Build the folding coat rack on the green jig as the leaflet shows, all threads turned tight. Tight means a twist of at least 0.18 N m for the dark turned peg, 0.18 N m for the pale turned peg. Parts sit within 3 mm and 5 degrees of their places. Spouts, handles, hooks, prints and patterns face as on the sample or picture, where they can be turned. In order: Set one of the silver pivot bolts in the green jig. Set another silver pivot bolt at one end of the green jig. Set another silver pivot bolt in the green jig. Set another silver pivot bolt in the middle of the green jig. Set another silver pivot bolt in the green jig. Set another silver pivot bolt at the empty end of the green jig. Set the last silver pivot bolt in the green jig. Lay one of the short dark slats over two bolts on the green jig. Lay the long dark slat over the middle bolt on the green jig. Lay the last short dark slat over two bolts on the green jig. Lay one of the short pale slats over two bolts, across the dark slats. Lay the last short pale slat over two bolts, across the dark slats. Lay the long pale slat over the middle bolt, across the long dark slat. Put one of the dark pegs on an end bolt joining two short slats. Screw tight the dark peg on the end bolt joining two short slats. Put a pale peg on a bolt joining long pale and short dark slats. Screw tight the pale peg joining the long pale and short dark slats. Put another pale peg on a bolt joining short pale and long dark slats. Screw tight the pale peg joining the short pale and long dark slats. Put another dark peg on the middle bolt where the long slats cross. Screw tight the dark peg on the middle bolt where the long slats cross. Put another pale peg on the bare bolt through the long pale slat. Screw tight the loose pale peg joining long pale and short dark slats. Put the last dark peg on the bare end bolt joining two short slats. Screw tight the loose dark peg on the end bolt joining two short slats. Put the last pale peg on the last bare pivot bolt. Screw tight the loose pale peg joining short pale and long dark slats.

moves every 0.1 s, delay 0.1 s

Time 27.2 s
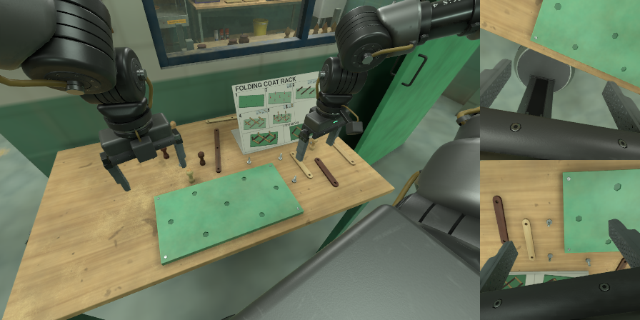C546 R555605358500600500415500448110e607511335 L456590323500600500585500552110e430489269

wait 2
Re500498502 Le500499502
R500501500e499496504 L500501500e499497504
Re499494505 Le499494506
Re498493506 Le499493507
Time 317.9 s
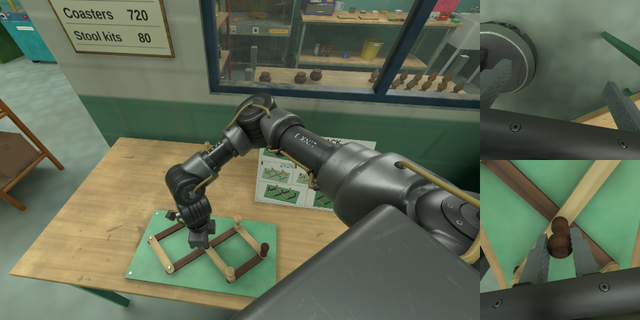C546 R472674322501600500510500600025e514576354 L369656233500600500437500578110e350558183

R500500501501559500500e504510499
R501500501501558500500e499499500
R501500501501558500500
R501500501501558500500e499501499
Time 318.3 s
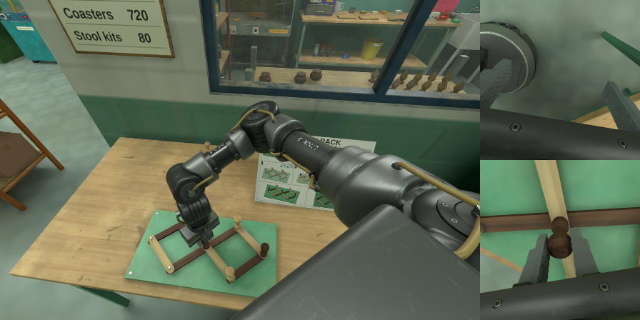C546 R472674322500600499586500552025e517579354 L369656233500600500438500578110e350558183

R500500501501558500500e497497499
R501500501501558500500
R500500501501559500500e497499499
R500500500500558500500e497499499
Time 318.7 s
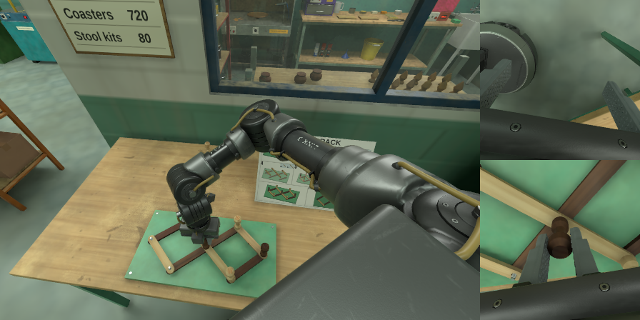C546 R473675322500600500598500482025e517580354 L369656233500600500437500578110e350558184

R500500500500558500500
R500500500500557500500e499498500
R500500500500551500500
R500500500500542500500e499499500
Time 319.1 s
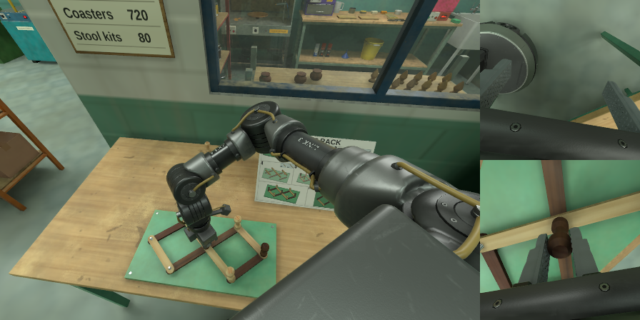C546 R473674322500600500555500416025e517580354 L369656233500600500437500578110e350558183

R500500501500526500500
R500500501500511500500
hold
hold
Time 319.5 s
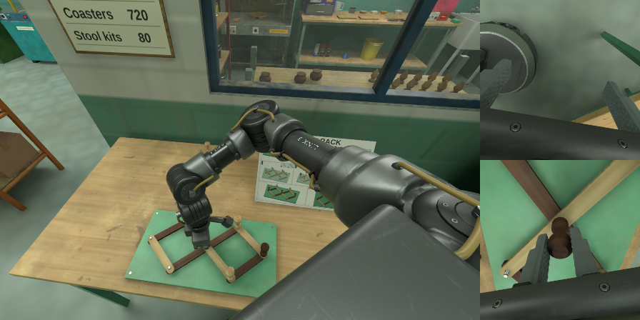C546 R473674322500600500518500402025e517580354 L369656233500600500437500578110e350558183

R500500501500501500514
hold
hold
hold
R500499499500500500508
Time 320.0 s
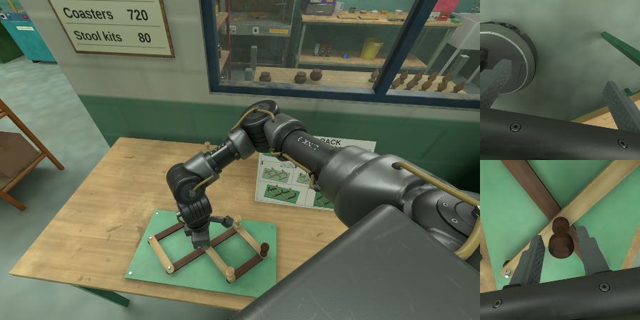C546 R473674322500600500518500402039e517580354 L369656233500600500437500578110e350558183

R500493499
R500485500500499500500e497483503
R499474503500492500500e495469505
R497467507500483500500e495463505
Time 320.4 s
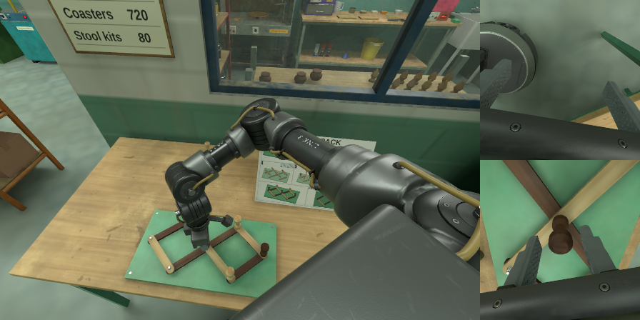C546 R473670322500600500519500402047e516573355 L369656233500600500437500578110e350558183

R491469521500473500500e499466505
R485476536500467500500e501472504
R481487545500465499500e501480502
R479495549500464500500e498490500
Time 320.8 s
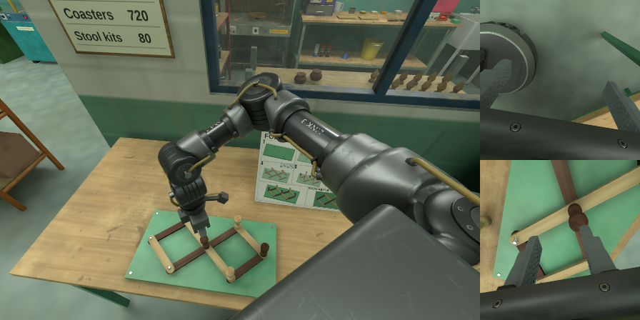C546 R469660330500600500550500413047e516564357 L369656233500600500437500578110e350558184

R479500549500464500500e493492497
R479501549500463500500
R479506547500464500500
R481514544500464500500
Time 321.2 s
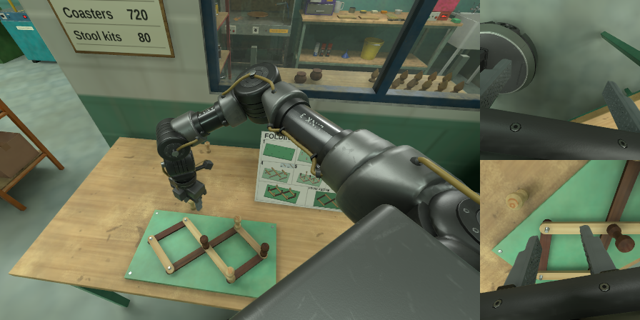C546 R459659353501600500589499454047e510559354 L369656233500600500437500578110e350558183

R486523533501468501500
R491529521501472501500
R496527510501479501500
R499520503500486500500
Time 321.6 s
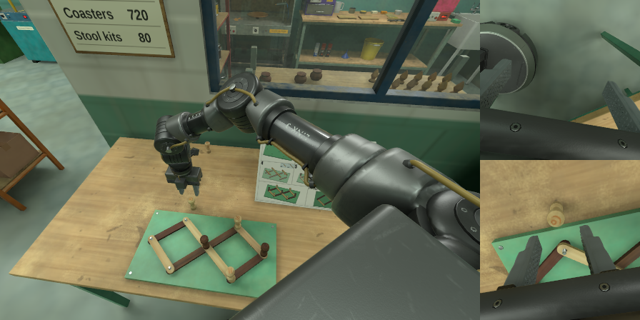C546 R454668365500600500600500496047e503565349 L369656233500600500437500578110e351558183

R500510500
R500504499500498500500
hold
hold
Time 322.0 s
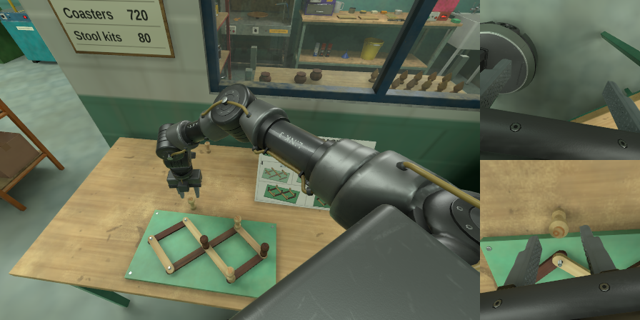C546 R454672365500600500600500505047e502567348 L369656233500600500437500578110e350558183

R499506499
R498513499501500501500e499514497
R499520498e499522496
R500522499e498523494
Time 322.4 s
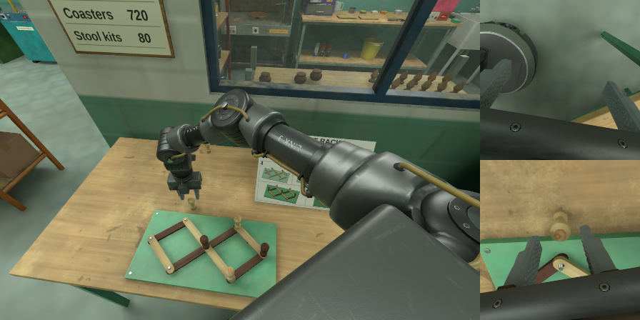C546 R453676365500600500600500505047e502570348 L369656233500600500437500578110e350558183

R500519500
R500513500
R500507500
hold
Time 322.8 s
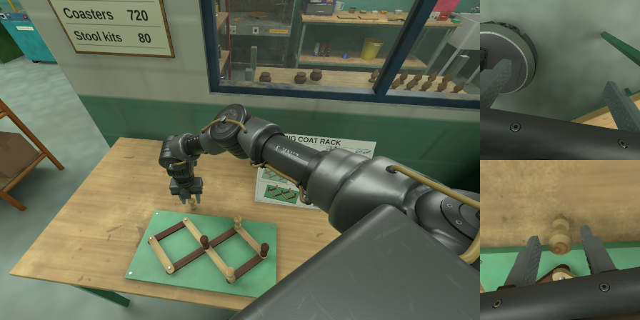C546 R454683365500600500600500504047e501577345 L369656233500600500437500578110e350558183

R500500500
R500500500500500500460
R500500500500500500460
R500500500500500500460
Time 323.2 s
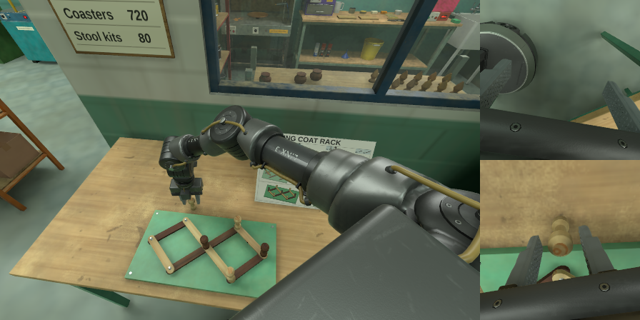C546 R453683365500600501600500504037e501578345 L369656233500600500437500578110e350558183

R501499500500500500470
hold
hold
R500500500
hold
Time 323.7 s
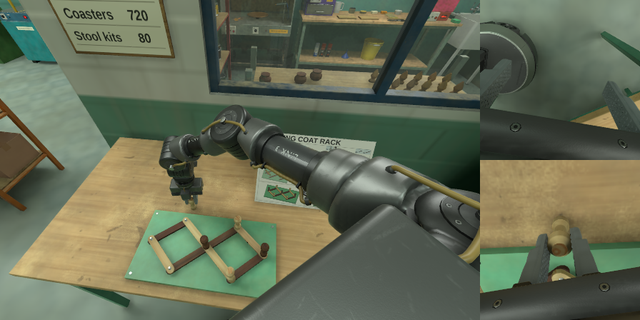C546 R453683365500600500600500504025e501578345 L369656233500600500437500578110e350558183

hold
R500495500500496500500
R500490499500492500500
R500486499500484500500
R501485499500476500500e503486506
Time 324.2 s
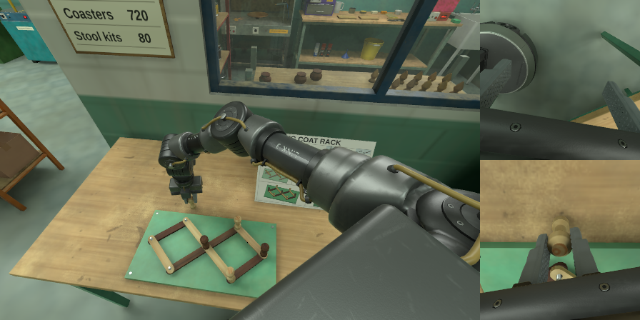C546 R453680365500600501599500512025e501576346 L369656233500600500437500578110e350558183

R500481498500469500500e503485507
R500479496500465499500e503482505
R499479494500463499500e502482504
R499480492500462500500e502478504
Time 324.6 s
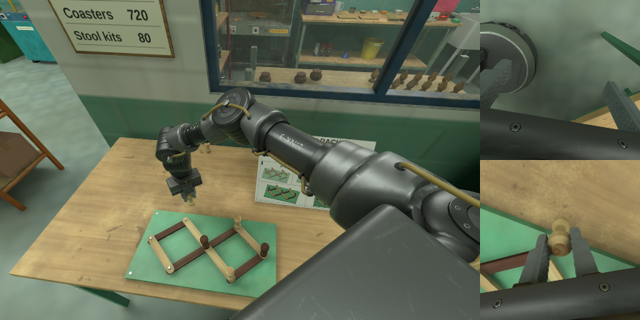C546 R453672363500600501580499560025e503567349 L369656233500600500437500578110e350558183

R498481488499462500500e501481503
R498482487500462500500e501484503
R498486484500462500500e498484501
R498488482500461500500e498483499
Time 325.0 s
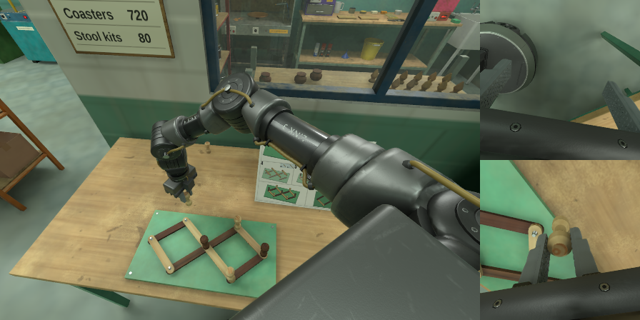C546 R452665359500600501543500590025e503562350 L369656233500600500437500578110e350558183

R497491481500462499500e497489498
R497493480500464499500e496493497 Le500499499
R497496481499467500500e495492497
R497496484500472500500e493490495
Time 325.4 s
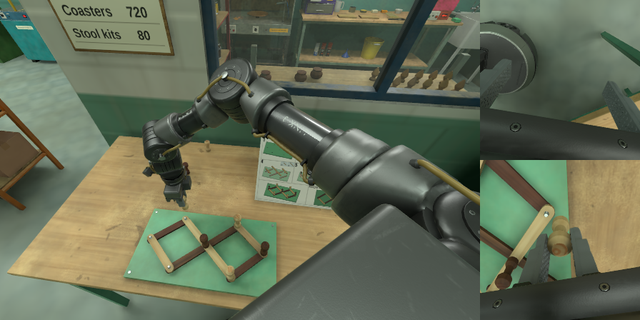C546 R451660351500600501492499600025e502556349 L369655233500600500437500578110e351558183

R500501487500479500500
R499499492500486500500
R500500496499492500500
hold
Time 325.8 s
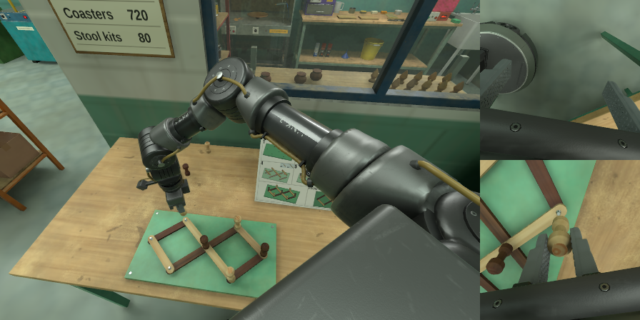C546 R451661346500600500465500594025e500554348 L369656233500600500437500578110e350557184

hold
hold
R500507499
R500515498e498514499
R500521498501500500500e498523499
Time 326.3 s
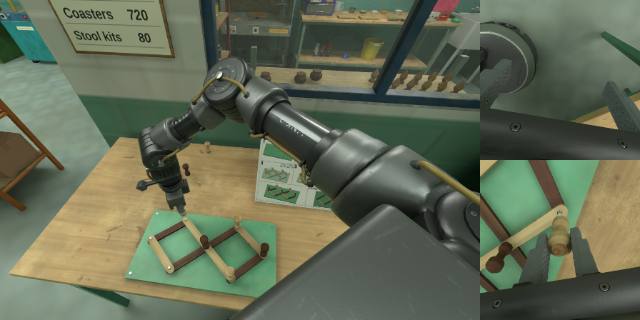C546 R450662346500600500464500593025e499554348 L369656233500600500437500578110e350557184

R499522500e499523498
R500518501
R501512501
R501507500
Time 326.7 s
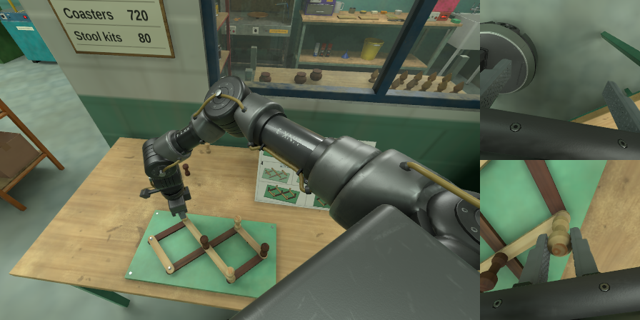C546 R450671346500600500464500593025e499563347 L369656233500600500437500578110e350557184

R501507500
R500504500
hold
hold
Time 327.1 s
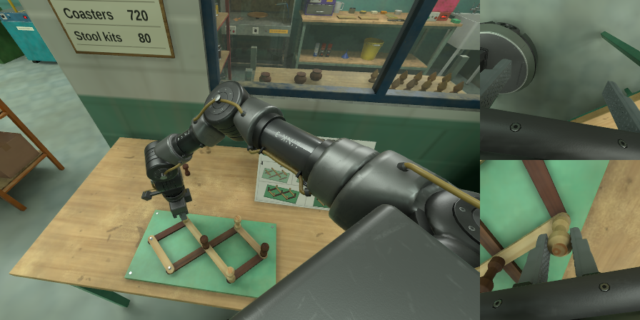C546 R450673346500600501463499593025e498565346 L369656233500600500437500578110e350557184

R500501500500523500500
R500501500500547500500
R500501500500559501500
R501501501500559501500
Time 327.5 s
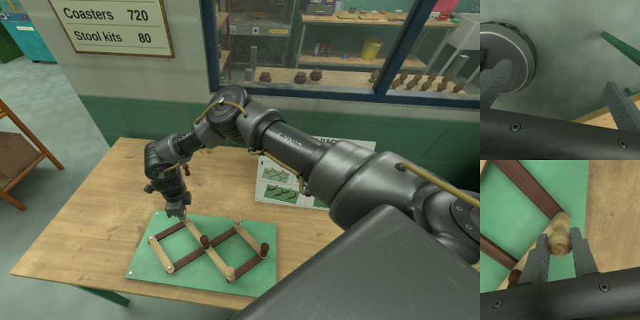C546 R450673346500600501504499600025e500567347 L369656233500600500437500578110e350557184

R501501500500559501500
R501501500499559500500
R500501500499559500500
R501501500499560500500
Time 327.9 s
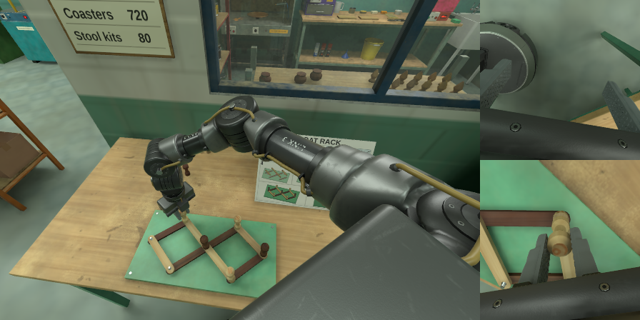C546 R450673346500600500582500557025e504576348 L369656233500600500437500578110e350557184

R501501500500560500500
R501501500500559500500
R501501500500559500500e502512498
R501501500499559500500e500505499
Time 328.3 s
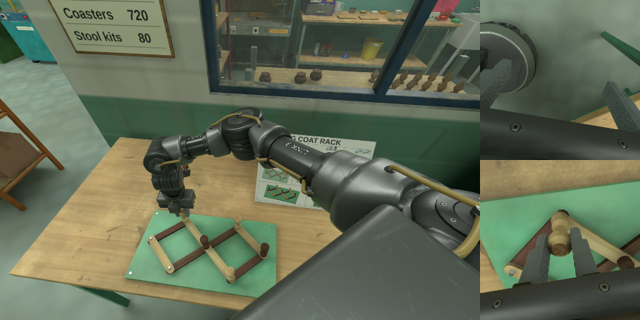C546 R450673346499600501597501476025e506581348 L369656233500600500437500578110e350557184

R501501500499559500500e499502499
R501501499499559500500e499501499
R501501499499560500500e498502499
R501501499499559500500e500500500
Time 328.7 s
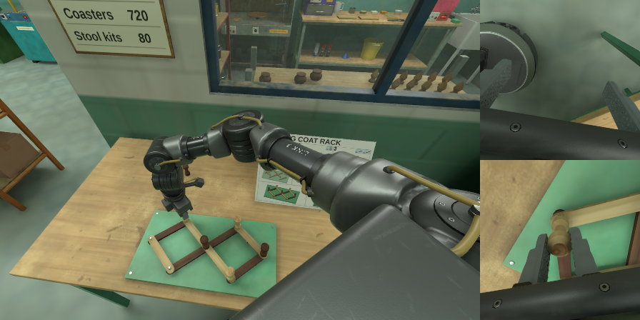C546 R450673346500600501548501412025e506582347 L369656233500600500437500578110e350557184

R500501499499559500500e498501499
R500501499499559500500e498501499
R500501499499559500500e500501499
R500501499499559501500e500499501
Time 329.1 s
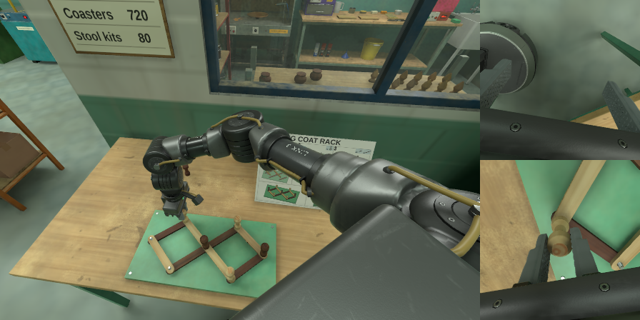C546 R450673346500600501477501403025e506582347 L369656233500600500437500578110e350557184

R500501499499559501500
R500501499500555501500
R500501499500536500500
R500501500499515500500
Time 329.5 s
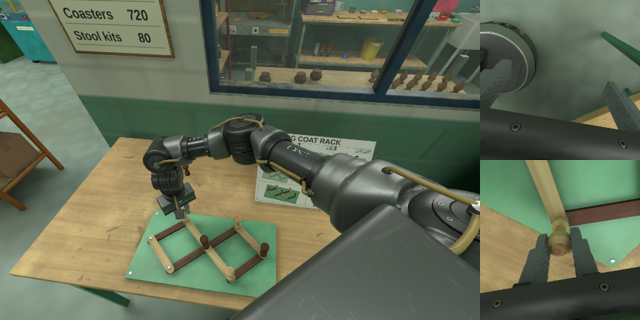C546 R451673346500600501415501447025e506583347 L369656233500600500437500578110e350557184

hold
hold
R500501499
R500501499500487500510
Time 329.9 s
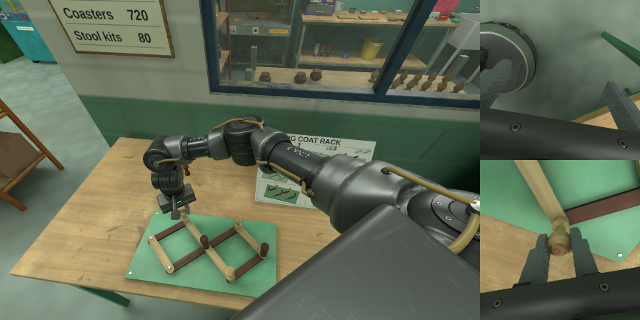C546 R450673346500600501412501453025e506584347 L369656233500600500437500578110e350557184

R500501499500465500509e498490502
R500501499500447500500
R500501500499440500500
R499500500499441500500
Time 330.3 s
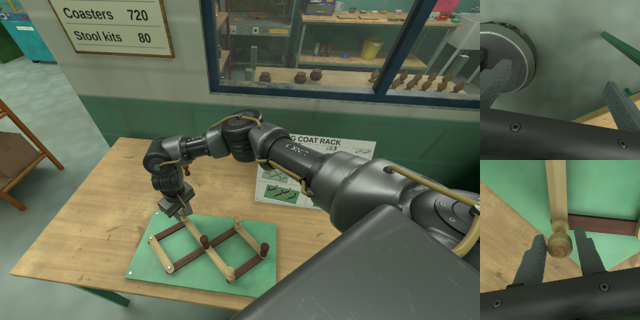C546 R451674346500600501447501415034e506581347 L369656233500600500437500578110e350557184

R500499500500442500500e494485501
R500499500500441500500
R500499501500441500500
R500500500500442500500e495484500
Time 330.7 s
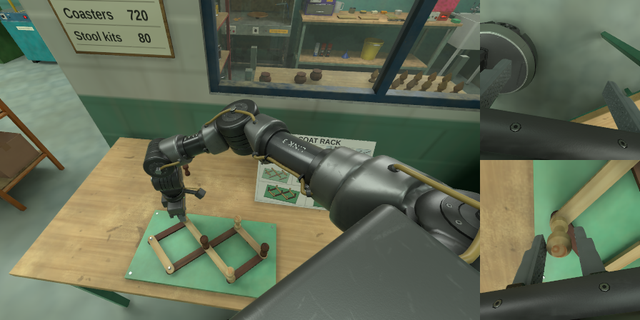C546 R450674346500600500528500404034e504576348 L369656233500600500437500578110e350557184

R501500500500442500500
R500500500500441500500
R500499500500441500500
R500500500500441500500
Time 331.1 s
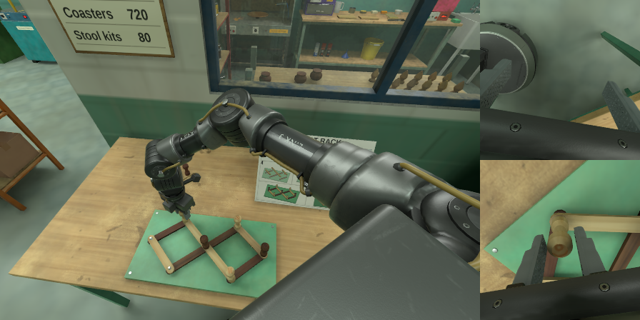C546 R450673346500600500594500465034e500568347 L369656233500600500437500578110e350557183

R500500501500441500500
R500500500500441500500e497494498
R501499500500441500500e500497500
R501500500500442500500e500499500
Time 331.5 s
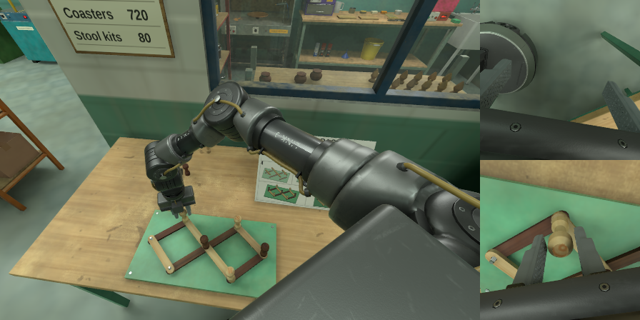C546 R450673346500600500593500537034e499565346 L369656233500600500437500578110e351557184

R501500500500441500500e499499500
R500500500500442500500e501500500
R500500500500442500500e502503501
R500500500500441500500e502503501
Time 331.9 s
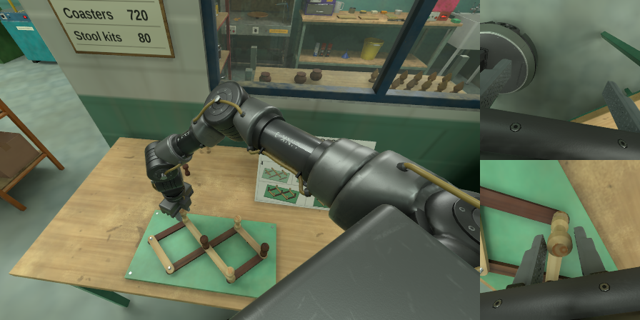C546 R450674346500600500526500597034e499565346 L369656233500600500437500578110e350557184

R500500500500441500500e500500500
R500500501500442500500e499497499
R500500500500442500500e500500500
R500500500500441500500e500500500
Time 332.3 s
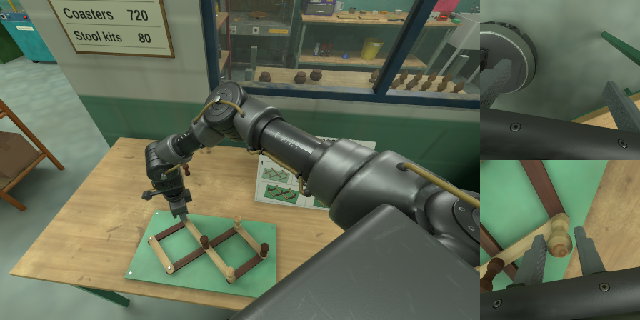C546 R450674346500600500446500584034e498565346 L369656233500600500437500578110e350557184

R501500500500441500500e498498500
R500500501500466500466
R500500500500510500500
R500499500500545500500
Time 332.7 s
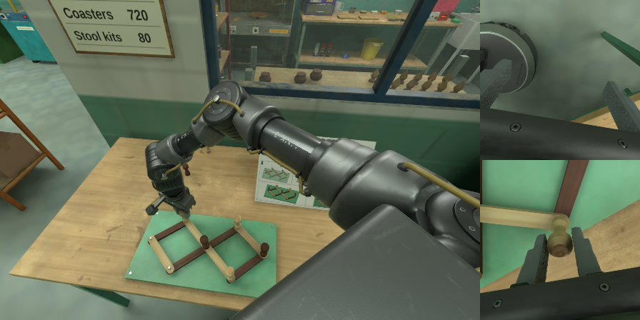C546 R450674346500600500416500555025e499565346 L369656233500600500437500578110e350557184

R500499500500558500500
R500500500500559500500
R500500500500559501500
R500500500500558501500
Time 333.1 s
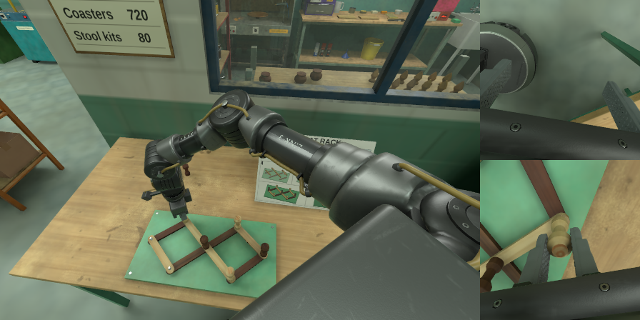C546 R450674346500600501483500599025e502572347 L369656233500600500437500578110e350557184

R500500500500559501500
R500500500500559500500
R500500500500558501500
R500500500500559501500
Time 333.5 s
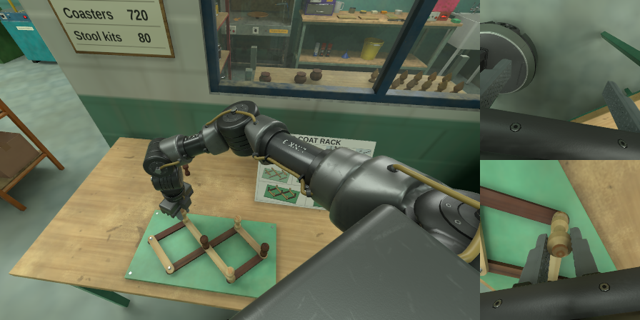C546 R451674346501600500553499585025e504577347 L369656233500600500437500578110e350557183

R500500501500559501500
R500500501500559500500e502507499
R500500501501558500500
R500500501501559500500e499500500
